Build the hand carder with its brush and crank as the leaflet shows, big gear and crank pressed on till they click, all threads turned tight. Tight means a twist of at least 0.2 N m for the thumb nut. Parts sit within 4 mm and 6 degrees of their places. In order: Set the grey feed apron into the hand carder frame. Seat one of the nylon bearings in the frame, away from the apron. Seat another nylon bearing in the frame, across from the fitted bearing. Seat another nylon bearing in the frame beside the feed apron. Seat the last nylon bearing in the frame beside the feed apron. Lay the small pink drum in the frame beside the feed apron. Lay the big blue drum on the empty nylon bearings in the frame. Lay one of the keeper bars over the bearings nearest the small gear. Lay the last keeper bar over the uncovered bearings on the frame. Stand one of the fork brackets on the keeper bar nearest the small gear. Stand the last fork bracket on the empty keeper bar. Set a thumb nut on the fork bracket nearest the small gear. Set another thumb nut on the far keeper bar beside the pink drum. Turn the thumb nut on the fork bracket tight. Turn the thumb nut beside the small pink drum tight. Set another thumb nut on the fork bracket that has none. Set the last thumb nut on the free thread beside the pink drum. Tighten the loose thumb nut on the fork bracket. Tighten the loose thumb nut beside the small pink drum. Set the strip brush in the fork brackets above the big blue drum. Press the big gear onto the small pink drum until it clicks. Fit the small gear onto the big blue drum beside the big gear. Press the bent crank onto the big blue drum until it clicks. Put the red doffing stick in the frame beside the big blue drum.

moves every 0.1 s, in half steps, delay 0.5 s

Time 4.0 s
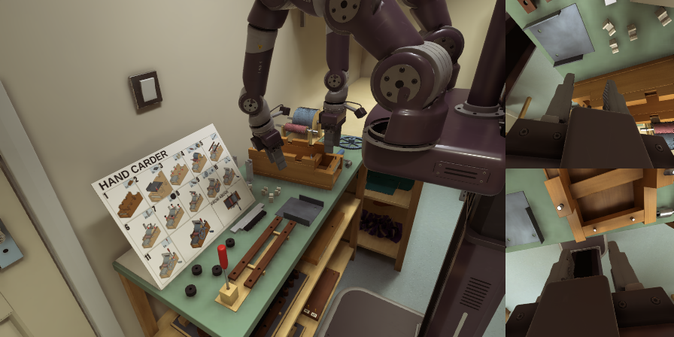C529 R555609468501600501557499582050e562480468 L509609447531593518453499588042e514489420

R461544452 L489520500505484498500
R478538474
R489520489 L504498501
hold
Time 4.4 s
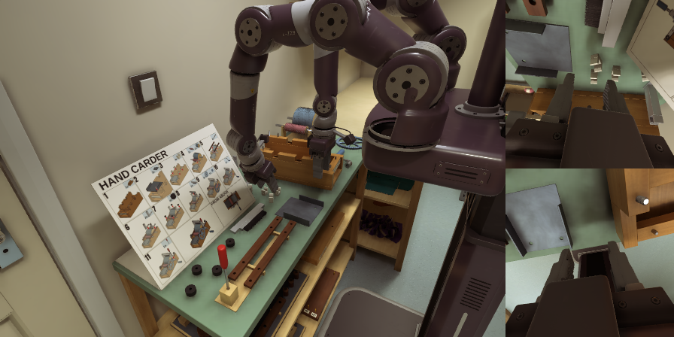C529 R543621450501600501557499582050e552493452 L501628445529588538420500561042e501509414

R498498499
hold
hold
hold
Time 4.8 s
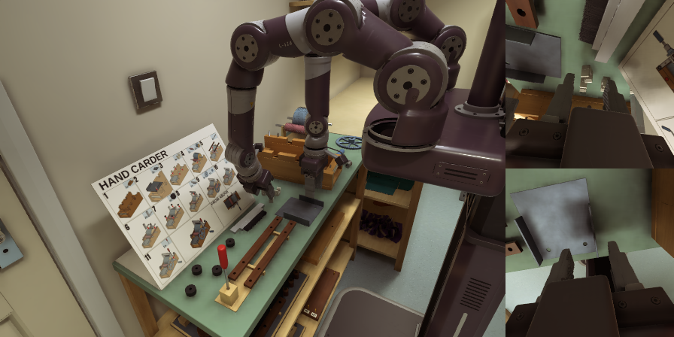C529 R537631441500600501557499582050e545504443 L499632445526586543415500552042e499515411

R502498501
R502496501 L504496501
hold
hold
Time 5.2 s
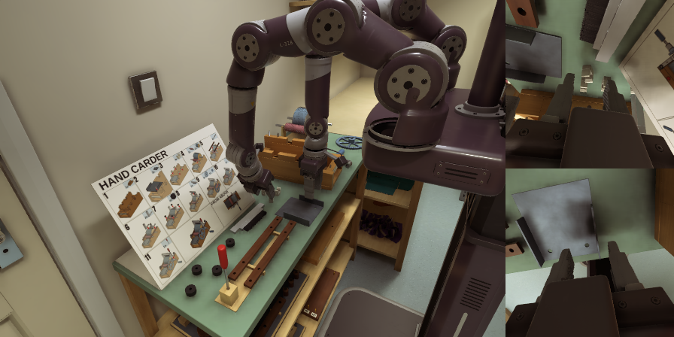C529 R536631441500600500557500582050e545505443 L499632445526586543415500552042e499515411

hold
R507512509500502500474 L503498499
R508526518
R508536518
R506538513
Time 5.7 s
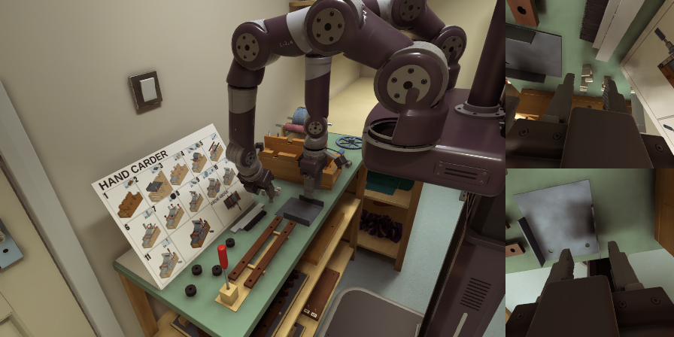C529 R536631441500600500557500582050e545504443 L499632445526586543415500552042e499515412

R504534506500502500500
R502528501
R503518499500500500500
R502504501500500500476
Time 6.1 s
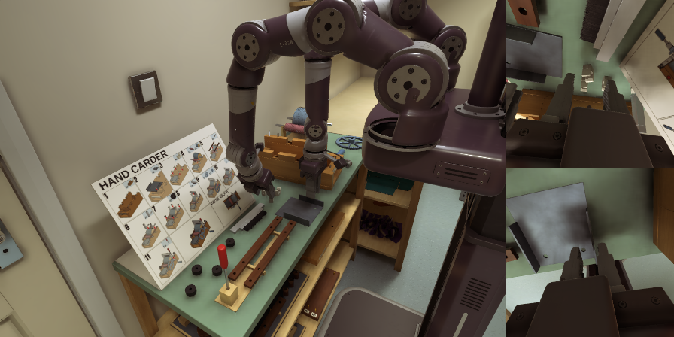C529 R537635443500600500557500582024e545507445 L499632445526586543415500552042e499515412

R502498501
hold
hold
hold
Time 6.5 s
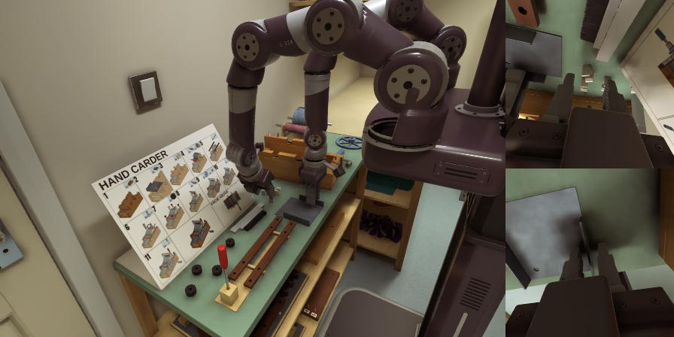C529 R537642445501600500558500581024e546515446 L499632445526586543415500552042e499515412

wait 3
R503494499 L502494501
R502470501 L502472501
R502442501 L504444501
R502414501 L504420500
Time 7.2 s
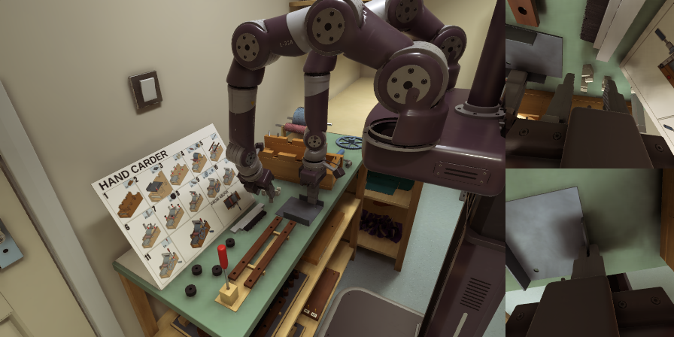C529 R537642445500600500558500581002e545516446 L499632445526586543415500552042e499515412

R503400499 L504406500
R505404504 L504410501
R507420509500500500500 L504420501
R509428514 L504426501
R517432528 L510430513
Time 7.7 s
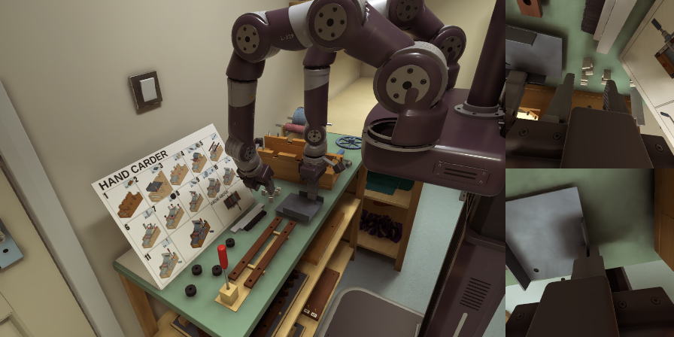C529 R537636445500600500558500581002e545510446 L499626445526586543415499552042e500509411

R535440559503496499500 L523438539498500499500
R551454589502494501500 L541454566
R561476606500494500500 L556482582
R562492610500494500500 L556518576
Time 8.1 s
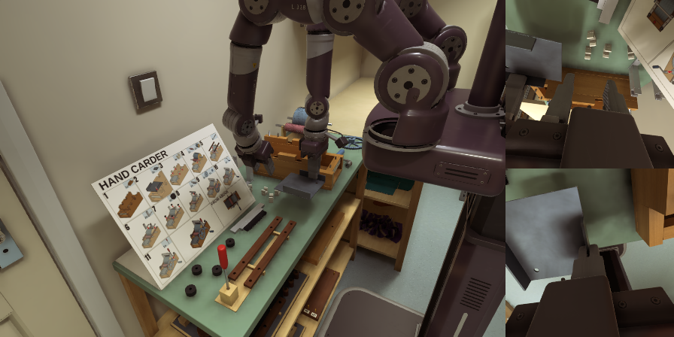C529 R537617445500600499558500582002e548490447 L499608445526586543415499552042e505493408

R559496612500494500500 L534558544
R555496610501494498500 L512584513
R553494605503494499500 L503594499
R545500589503494499500 L501596496
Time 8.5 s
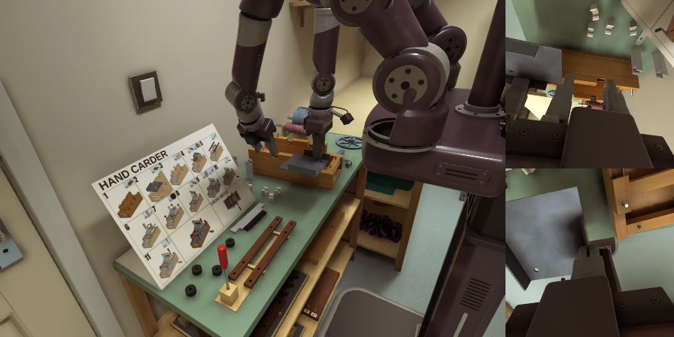C529 R544604457500600500556500583002e556478457 L503595453526587543415500552042e513483411

R530514559 L501594496
R514522531 L500588496
R505514510 L498572495
R503504499 L498550495
